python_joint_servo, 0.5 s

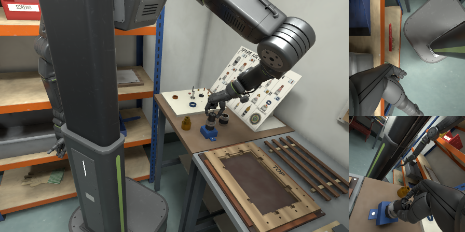R joints -18 68 -26 103 100 -57 -108, 232 -316 901, 2 3 -100, -29 96 2, 16, tips 14 20 105, 13 59 106, 6 38 53, -8 36 47, -18 35 43. L joints -25 9 -8 32 10 -25 11, -111 273 625, -81 -5 -58, -56 -18 81, 81, tips 13 10 103, 18 -89 104, 3 -90 105, -11 -90 102, -24 -88 86. Torso joints 926. Base. Camera -521 -512 1375, 75 37 -55, 49 -87 9
right.servo_j([-0.320, 1.189, -0.456, 1.794, 1.741, -0.986, -1.887])
right.gripper.move(0.016)
right.move_thumb(0.014, 0.020, 0.105)
right.move_index(0.013, 0.059, 0.106)
right.move_middle(0.006, 0.038, 0.053)
right.move_ring(-0.008, 0.036, 0.047)
right.move_little(-0.018, 0.035, 0.043)
left.servo_j([-0.435, 0.157, -0.141, 0.561, 0.169, -0.436, 0.185])
left.gripper.move(0.081)
left.move_thumb(0.013, 0.010, 0.103)
left.move_index(0.018, -0.089, 0.104)
left.move_middle(0.003, -0.090, 0.105)
left.move_ring(-0.011, -0.090, 0.102)
left.move_little(-0.024, -0.088, 0.086)
torso.move(0.926)
base.move(0.000, 0.000, 0.000)

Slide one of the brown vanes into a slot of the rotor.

right.servo_j([-0.322, 1.190, -0.456, 1.794, 1.741, -0.984, -1.889])
right.gripper.move(0.023)
right.move_thumb(0.013, 0.014, 0.105)
right.move_index(0.014, 0.064, 0.106)
right.move_middle(0.006, 0.036, 0.059)
right.move_ring(-0.008, 0.035, 0.050)
right.move_little(-0.018, 0.034, 0.047)
